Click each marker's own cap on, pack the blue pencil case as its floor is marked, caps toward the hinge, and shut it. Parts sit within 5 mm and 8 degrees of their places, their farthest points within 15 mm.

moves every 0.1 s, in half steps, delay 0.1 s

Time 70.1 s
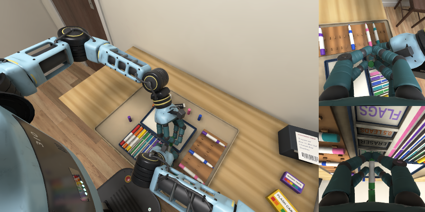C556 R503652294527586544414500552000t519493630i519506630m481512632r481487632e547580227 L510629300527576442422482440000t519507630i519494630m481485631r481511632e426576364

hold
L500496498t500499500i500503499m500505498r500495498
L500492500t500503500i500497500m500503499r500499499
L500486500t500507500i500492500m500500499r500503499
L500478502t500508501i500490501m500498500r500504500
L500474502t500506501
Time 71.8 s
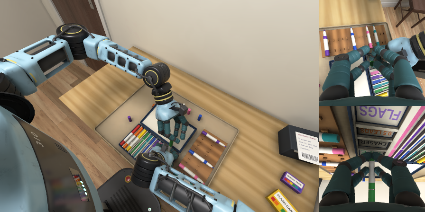C556 R503652294527586544414500552000t519493630i519506630m481512632r481487632e547581227 L511625300527577442422482440006t519511631i519489631m481489631r481510631e427574365

L496518496t500494500i500505500m500505500r500494500
R500500500 L496520496i500505500m500505500
L496522496t500497499i500505498m500505498r500495498
R500500500 L498524496t500497498i500505497
L498528496r500496498
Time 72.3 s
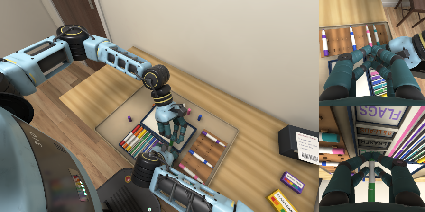C556 R503652294527586544414500552000t519493630i519506630m481512632r481487632e547580227 L510626300528577442422483440000t519506632i519493632m481492632r481505631e427574364

hold
hold
L497514494
R498500498 L498502496
L500486498
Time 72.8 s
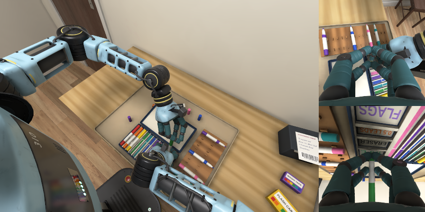C556 R503652294527586544414500552000t519493630i519506630m481512632r481487632e547580227 L511627300528577443422483440000t519505631i519493631m481491631r481505630e427575364

L502472500
L502470500t500498499i500504498m500505498
hold
hold
R500500498 L498496500
